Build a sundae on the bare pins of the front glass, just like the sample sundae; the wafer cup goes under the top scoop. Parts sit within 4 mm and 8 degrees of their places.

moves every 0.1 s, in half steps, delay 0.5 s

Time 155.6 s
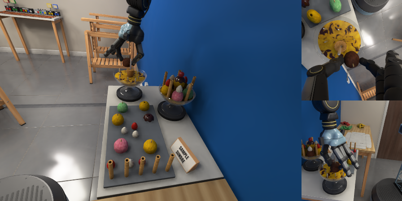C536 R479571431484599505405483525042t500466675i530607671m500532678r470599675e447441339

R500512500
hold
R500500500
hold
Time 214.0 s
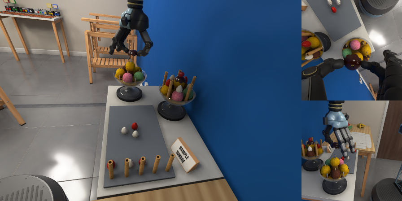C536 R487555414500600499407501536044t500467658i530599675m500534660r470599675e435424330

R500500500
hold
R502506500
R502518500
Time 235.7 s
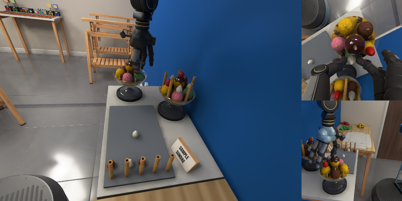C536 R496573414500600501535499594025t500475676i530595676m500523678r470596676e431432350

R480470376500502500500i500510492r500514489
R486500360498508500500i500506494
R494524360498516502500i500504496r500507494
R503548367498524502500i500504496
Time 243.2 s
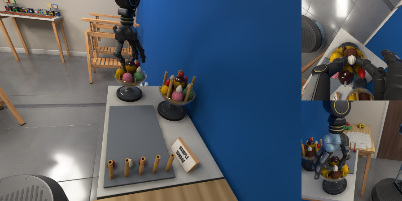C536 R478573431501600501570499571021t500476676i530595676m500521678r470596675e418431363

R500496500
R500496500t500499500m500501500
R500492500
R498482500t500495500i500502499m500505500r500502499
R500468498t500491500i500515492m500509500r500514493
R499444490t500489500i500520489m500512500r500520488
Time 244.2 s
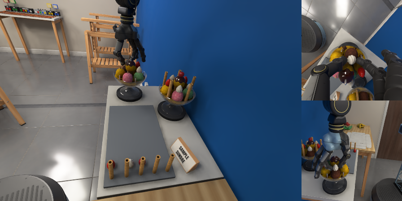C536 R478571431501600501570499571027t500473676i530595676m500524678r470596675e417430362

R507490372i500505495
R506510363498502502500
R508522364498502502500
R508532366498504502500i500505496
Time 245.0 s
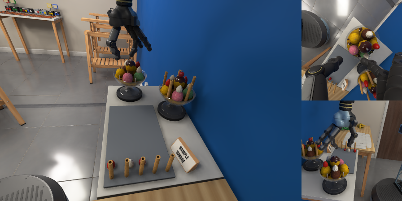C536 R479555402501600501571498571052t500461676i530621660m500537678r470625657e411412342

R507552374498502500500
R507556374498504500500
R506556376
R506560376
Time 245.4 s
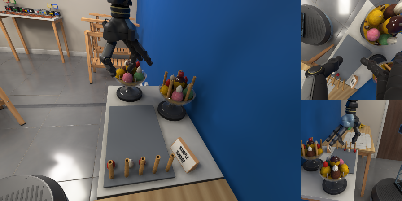C536 R480562375501600501572498569052t500461676i530624658m500537678r470625657e413409331

R506562378500502500500
R505564383
R506564394498502500500
R502560415
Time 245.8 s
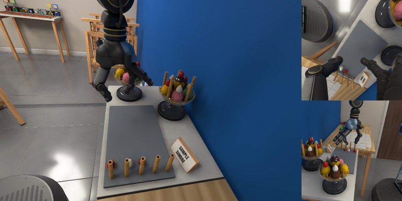C536 R482573350501600501574498568052t500461676i530625657m500537678r470625657e419409322

R503552438
R502538462
R501528480
hold
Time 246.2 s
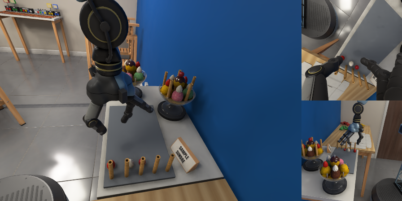C536 R483584328501600502574498567052t500461676i530625657m500537678r470625657e429414310

R500504500500500500500
hold
R500500500
hold
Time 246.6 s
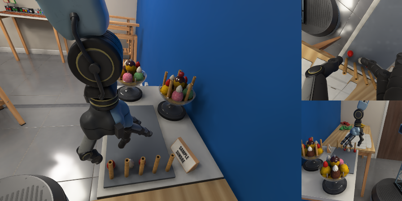C536 R483596311501600501575499566052t500461676i530625657m500537678r470624657e438420304

R500508500t500504500m500496500
R500520500t500506500m500495500
R500538500m500495500
R500550500t500506500m500495500
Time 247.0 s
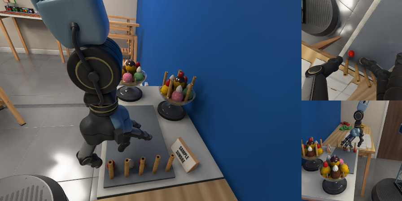C536 R483598311501600501575499566052t500461676i530625657m500537678r470624657e440421303

R498550500t500506500m500495500
R498540500t500506500m500495500
R498524500t500506500m500495500
R500512500t500506500m500495500
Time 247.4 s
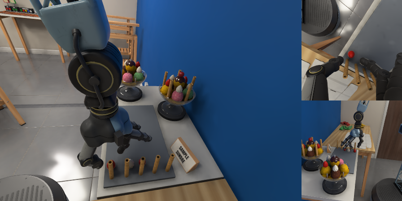C536 R483599311501600501575499566048t500463676i530625657m500535678r470624657e441422303

Rt500506500m500495500
Rt500506500m500495500
Rt500501500m500495500
Rm500499500
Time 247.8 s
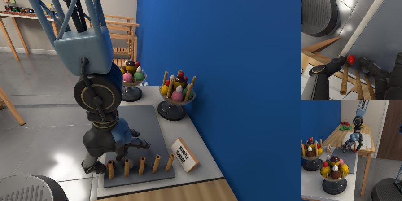C536 R483609311501600501575499566034t500471676i530625657m500528678r470624657e448429304

Rt500505498i500498501m500495498r500499501
Rt500509497i500494505m500490496r500494505
Rt500508497i500493506m500493497r500493506
R500498500i500492506m500494498r500493506
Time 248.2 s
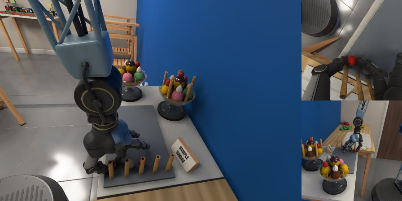C536 R483610311501600501575499566024t500475677i530625657m500523678r470624657e449430304

R502488500t500509497i500492506m500493498r500492506
R499474504i500492506m500491497r500492506
R496456514500498500500t500507498i500492505m500492498r500492506
R488442527500494500500t500504499i500492505m500494499r500492505
R480430554500486500500i500492505
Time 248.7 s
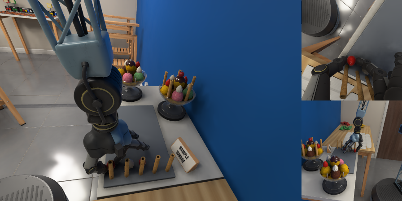C536 R483610310501600501575499566022t500475676i530620661m500521677r470620661e449430304

R474422579500476500500i500493504m500494498r500498501
R469420599500464502500m500493497r500497501
R470424607498454502500t500506498i500495502m500491497r500496502e429454542
R474430609500446502500t500507498i500495502m500490497r500494503e438462537
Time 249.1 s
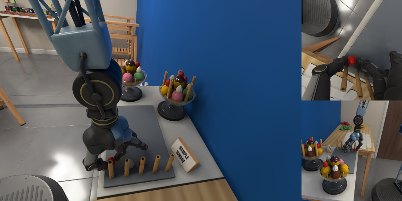C536 R483606311501600501575498567022t500477676i530611668m500522678r470612667e445427305

R475436616500442500500t500508497i500495502m500489496r500493504e447470529
R479440616500442500500t500509497i500496502m500487495r500493503
R480442618500446500500t500510497m500486495
R484446623500450502500r500496501
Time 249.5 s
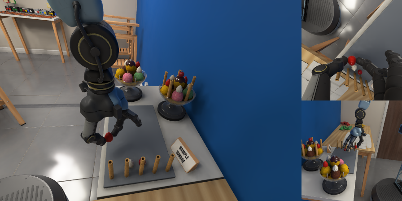C536 R478591326501600501563498577022t500476676i530602673m500522678r470606671e432416310

R486450625500456502500i500499501
R489454628500468502500t500509497
R493458628502480500500
R497462631502490500500t500508498i500499500m500488496
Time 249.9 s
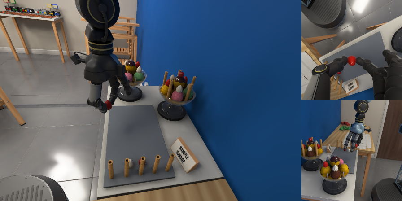C536 R474579345501600501533499594022t500477676i530597675m500522678r470600674e421409317

R501468632t500507498m500489497r500500501
R503476630t500504499m500494498r500501500
R506486624i500504498r500504499
R509496604m500492497
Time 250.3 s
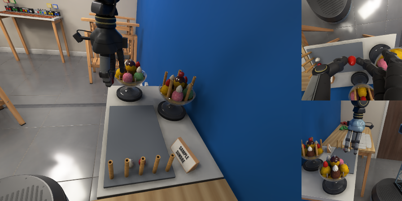C536 R470568370500600500500500600021t500477676i530595676m500522678r470594676e416408323

R510508580m500493498
R507516550i500503499m500492498r500502499
R504518525m500493498
R501512508i500503499r500502499
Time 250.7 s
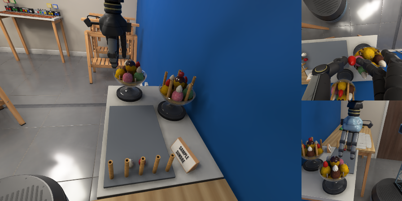C536 R470560400500600501494499600022t500477676i530594676m500522678r470595676e417412333

Ri500502499r500502498
Ri500502499r500502498
hold
hold
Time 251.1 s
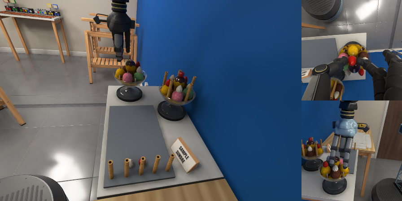C536 R472561417500600500494500600022t500477676i530598674m500522678r470599675e420419343

R500508498
R501520496
R501532496
R501538496
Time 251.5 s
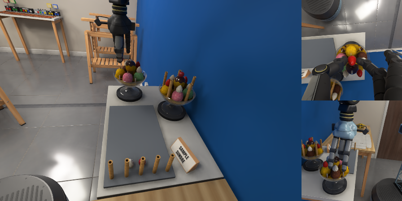C536 R472563418500600501494499600022t500477676i530601673m500522678r470600673e420419344

R500532498
R500526498
R502520500
R500516500
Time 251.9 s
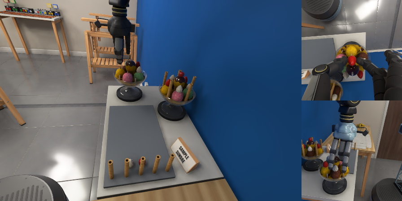C536 R472565418500600501494499600022t500477676i530602673m500522678r470601672e421420345

R500510500
hold
hold
R500498500t500503499m500495498r500501500
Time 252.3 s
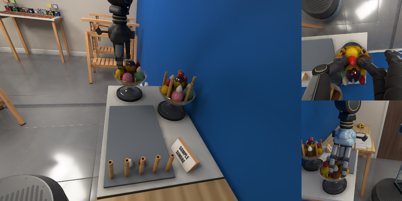C536 R472571417500600501494499600022t500477676i530602673m500522678r470601672e423423347

Rt500501500m500498500
R500496500t500499500m500501500r500499500
Rr500499500
R500496500t500499500m500501500
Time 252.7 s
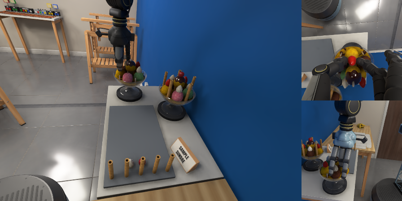C536 R472573417500600501494499600022t500477676i530602673m500522678r470601672e424424348

R500492498t500499500
R500482498t500497500m500503500
R503468496t500493500i500508496m500506500r500508496
R508450485t500492500i500515490m500506500r500515491
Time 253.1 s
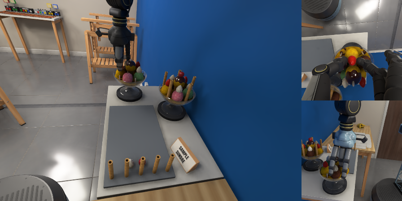C536 R472573417500600501494499600024t500476676i530602673m500524678r470601673e424424347

R519438464i500516489r500517490
R537444429i500513491r500515490
R553460401i500510492r500509493
R564482382502498500500r500505496
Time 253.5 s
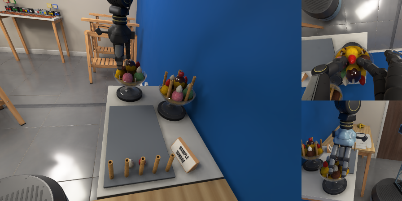C536 R472571417500600501494499600028t500474676i530602673m500525678r470601672e423423347

R567494376i500504496r500503497
R567506374r500504496
R567512376500498502500r500502498
R567518376500496502500
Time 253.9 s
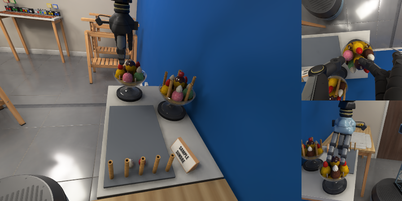C536 R476561410500600501494499600039t500467676i530618663m500530678r470619662e421417339

R567520374502496500500i500501500
R567524376
R566528378502498500500
R564530380502496500500
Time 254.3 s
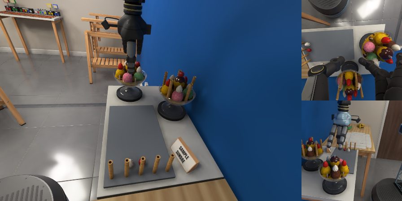C536 R490559383500600503493497600040t500467676i530624657m500531678r470624657e424413325

R564532378
R563536378500498498500
R564538382500498498500
R563542386
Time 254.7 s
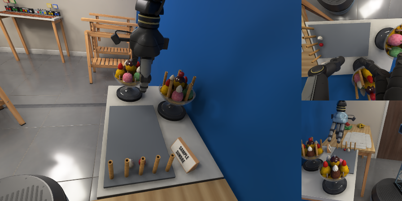C536 R504563358499600504490496599040t500467676i530625656m500531678r470625657e431415312

R558544393500498500500
R547544412
R536542435
R520534460
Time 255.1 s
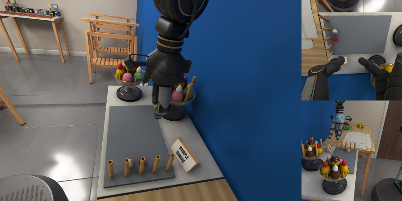C536 R517570334499600506488494599040t500467676i530625657m500531678r470625657e439420299

R511526479
R503514492
hold
hold
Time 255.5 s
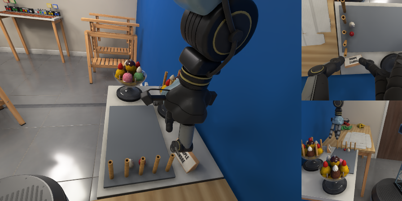C536 R528579314499600506487494599040t500467676i530625657m500531678r470625657e448428287

hold
hold
R500514502t500503500m500497500
R500530502t500506500m500494500
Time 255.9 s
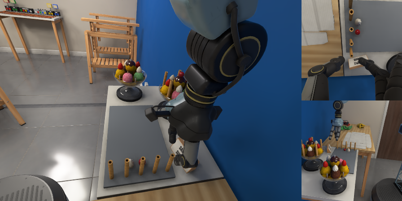C536 R530584310499600506487494599040t500467676i530625657m500531678r470625657e451433284

R500546502
R502550502t500506500m500494500
R500544502t500506500m500494500
R500534500t500506500m500494500
R500518500t500506500m500494500
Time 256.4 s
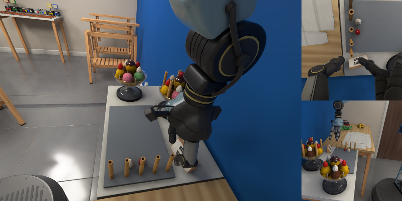C536 R530584310499600506487494599040t500467676i530625657m500530678r470625657e451433285

Rt500506500m500494500
Rt500506500m500494500
Rt500506500m500494500
R500500500t500506500m500494500
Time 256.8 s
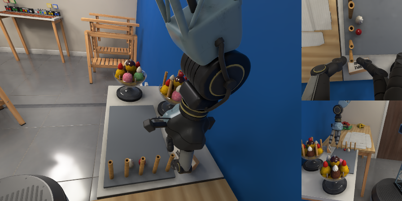C536 R530593311499600506487494599026t500474676i530625657m500523678r470625657e456438285

Rt500503499m500496498
Rt500505497i500497502m500490495r500496504
Rt500509496i500493506m500485493r500493506
Rt500510495i500493506m500484493r500493506
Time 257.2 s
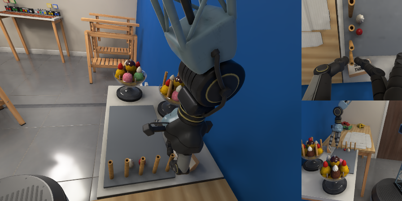C536 R530596311499600506487494599013t500480676i530625657m500516679r470625657e457440285

R500494500t500510496i500492506r500492506
R500482500i500492506r500492506
R500468500i500492506r500492506
R498460500i500492505r500492505
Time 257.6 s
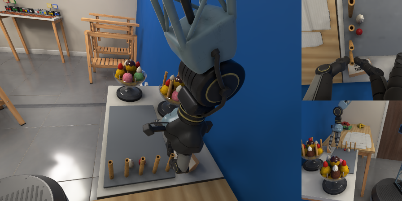C536 R530596311499600506487494599009t500482676i530624658m500515679r470624657e457440285

R497450510i500492505r500492505
R494438527i500492505r500492505e471464518
R488424555i500492505r500492505e463456531
R480418582e459452543
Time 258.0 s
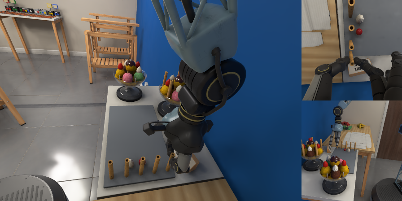C536 R530595311499600506487494599007t500483676i530615665m500514678r470615665e456439285

R473416599e456452548
R471420611e458458552
R471428617502498500500e462466553
R470434621
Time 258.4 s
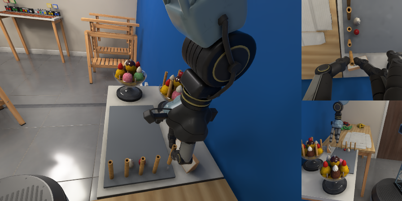C536 R529585313500600506487494599007t500483676i530606671m500514678r470606671e451433286

R470442623
R467448625500498502500
R467456627
R467460629
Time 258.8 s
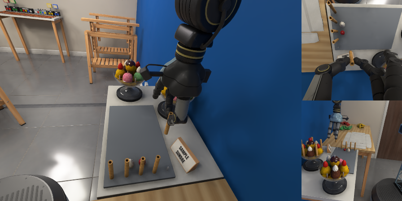C536 R525568331500600506487494599007t500483676i530600675m500514678r470600675e443423296

R466466632500498500500
R466472634
R466482634
R466490634
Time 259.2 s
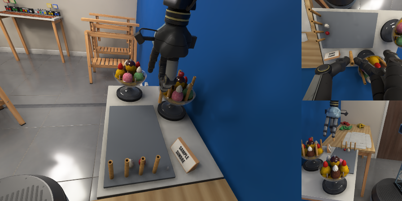C536 R518556356499600506486494599007t500483676i530600675m500514678r470600675e436419307

R466502632502498500500
R467512629
R471522611
R477528590
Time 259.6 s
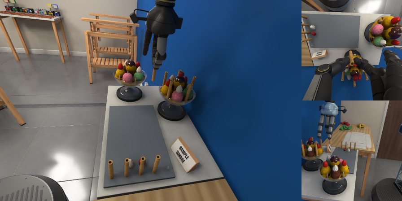C536 R512549382499600506485494599007t500483676i530600675m500514678r470600675e433419319

R485530560
R491528533
R498520512
hold
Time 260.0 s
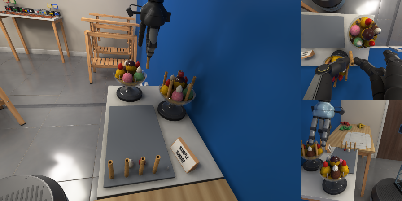C536 R505549409499600506484494599007t500483676i530600675m500514678r470600675e434424333

hold
hold
R500508502
R500518502
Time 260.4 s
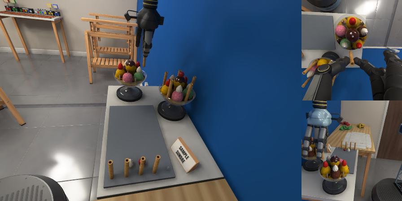C536 R501555423499600506484494599007t500483676i530600675m500514678r470600675e435430342

R500528502
R500532502
R500530502
R500526500
